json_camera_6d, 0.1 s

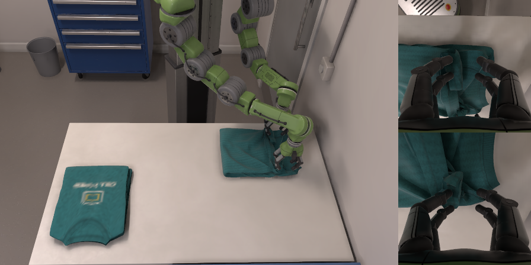R 380 139 1602, -5 66 75, 100 3 4, 44, tips 18 -30 147, 18 30 147, -18 30 147, -18 -30 147. L 364 -11 1737, -4 66 75, 100 2 4, 44, tips 19 30 147, 18 -30 147, -18 -30 147, -18 30 147. Base. Camera 1336, 3 -66 -75
{"right": {"position": [0.380, 0.139, 1.602], "rotation": [-0.005, -0.752, 0.660, 0.999, 0.026, 0.037], "gripper": 0.044, "thumb": [0.018, -0.030, 0.147], "index": [0.018, 0.030, 0.147], "middle": [-0.018, 0.030, 0.147], "ring": [-0.018, -0.030, 0.147]}, "left": {"position": [0.364, -0.011, 1.737], "rotation": [-0.010, -0.750, 0.662, 0.999, 0.023, 0.040], "gripper": 0.044, "thumb": [0.019, 0.030, 0.147], "index": [0.018, -0.030, 0.147], "middle": [-0.018, -0.030, 0.147], "ring": [-0.018, 0.030, 0.147]}, "base": [0.000, 0.000, 0.000]}

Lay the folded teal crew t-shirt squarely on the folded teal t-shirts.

{"right": {"position": [0.382, 0.134, 1.597], "rotation": [-0.005, -0.752, 0.659, 0.999, 0.019, 0.029], "gripper": 0.044, "thumb": [0.018, -0.030, 0.147], "index": [0.018, 0.030, 0.147], "middle": [-0.018, 0.030, 0.147], "ring": [-0.018, -0.030, 0.147]}, "left": {"position": [0.364, -0.017, 1.733], "rotation": [-0.009, -0.751, 0.661, 0.999, 0.015, 0.031], "gripper": 0.044, "thumb": [0.019, 0.030, 0.147], "index": [0.018, -0.030, 0.147], "middle": [-0.018, -0.031, 0.147], "ring": [-0.018, 0.030, 0.147]}, "base": [0.000, 0.000, 0.000]}
